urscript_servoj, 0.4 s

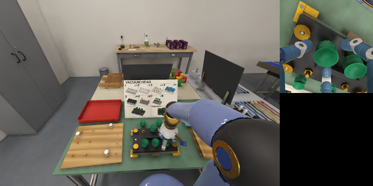R joints -9 -3 -12 134 -1 49 -91, 348 -18 88, 0 -1 -100, 1 100 -1, 52, tips 0 -34 147, 30 17 147, -29 17 147. Torso joints 444. Base. Head -3 36. Camera 28 147 665, 81 -4 -58, -5 -100 0
servoj([-0.1571, -0.0508, -0.2073, 2.3307, -0.0237, 0.8617, -1.5961])
rq_move(161)
set_thumb([0.000, -0.034, 0.147])
set_index([0.030, 0.017, 0.147])
set_middle([-0.029, 0.017, 0.147])
set_torso([0.444])
set_base([0.000, 0.000, 0.0000])
set_head([-0.0501, 0.6238])

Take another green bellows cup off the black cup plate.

servoj([-0.1568, -0.0451, -0.2074, 2.3372, -0.0227, 0.8471, -1.5975])
rq_move(172)
set_thumb([0.000, -0.030, 0.147])
set_index([0.026, 0.015, 0.147])
set_middle([-0.026, 0.015, 0.147])
set_base([0.000, 0.000, 0.0001])
